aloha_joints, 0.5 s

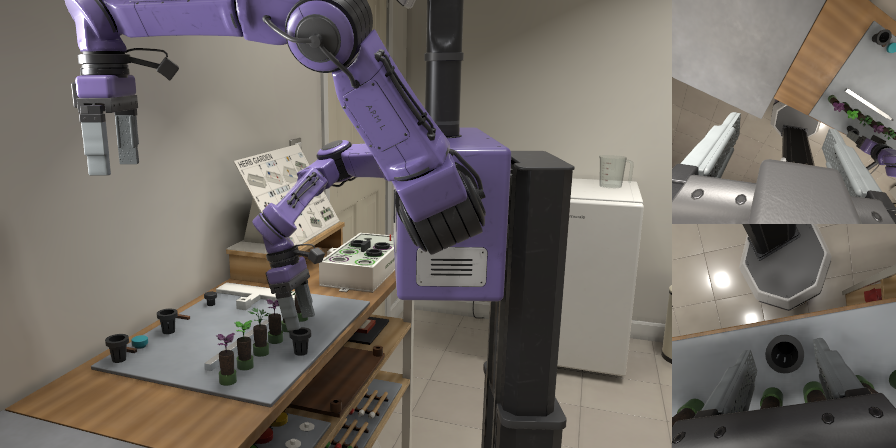R joints 82 53 75 125 -64 -90 115, 327 -141 93, -25 8 -97, 31 95 0, 64. L joints 154 12 22 69 15 -110 51, 544 219 484, 0 0 -100, 0 -100 0, 94. Torso joints 822. Base. Camera 153 1105 613, 7 -97 -24, -100 -7 -1
[2.692, 0.218, 0.385, 1.203, 0.270, -1.922, 0.889, 1.00, 1.440, 0.928, 1.314, 2.181, -1.115, -1.574, 2.008, 0.68, 0.822, 0.000, 0.000, 0.000]

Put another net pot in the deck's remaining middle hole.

[2.691, 0.217, 0.385, 1.202, 0.271, -1.922, 0.889, 1.00, 1.405, 0.915, 1.294, 2.153, -1.168, -1.535, 1.984, 0.68, 0.822, 0.000, 0.000, 0.000]
